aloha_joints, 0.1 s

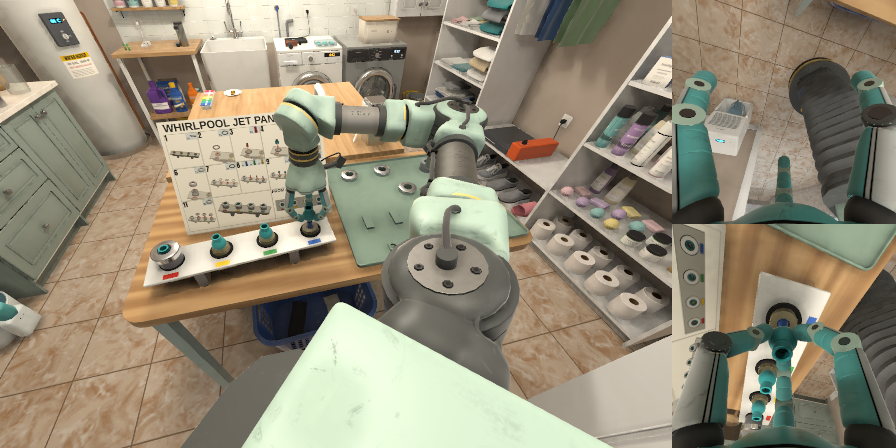R joints 78 83 -73 118 -128 116 52, 363 -444 120, 0 0 -100, -56 83 0, 27, tips 0 -22 146, 18 10 146, -19 11 146. L joints 110 25 -91 95 -111 118 -58, 483 88 261, 0 0 -100, 0 -100 0, 142, tips 0 82 147, 71 -41 147, -71 -41 147. Torso joints 380. Base. Head -59 45. Camera 67 -72 557, 36 -61 -71, -86 -51 0
[1.920, 0.430, -1.584, 1.663, -1.936, 2.057, -1.016, 1.00, 0.000, 0.082, 0.147, 0.071, -0.041, 0.147, -0.071, -0.041, 0.147, 1.353, 1.448, -1.280, 2.059, -2.236, 2.018, 0.914, 0.19, 0.000, -0.022, 0.146, 0.018, 0.010, 0.146, -0.019, 0.011, 0.146, 0.380, 0.000, 0.000, 0.000, -1.034, 0.785]

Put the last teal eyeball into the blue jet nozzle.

[1.920, 0.430, -1.585, 1.663, -1.936, 2.057, -1.016, 1.00, 0.000, 0.082, 0.147, 0.071, -0.041, 0.147, -0.071, -0.041, 0.147, 1.333, 1.451, -1.285, 2.061, -2.232, 1.987, 0.928, 0.08, 0.000, -0.013, 0.142, 0.006, 0.003, 0.140, -0.006, 0.003, 0.140, 0.380, 0.000, 0.000, 0.000, -1.033, 0.785]
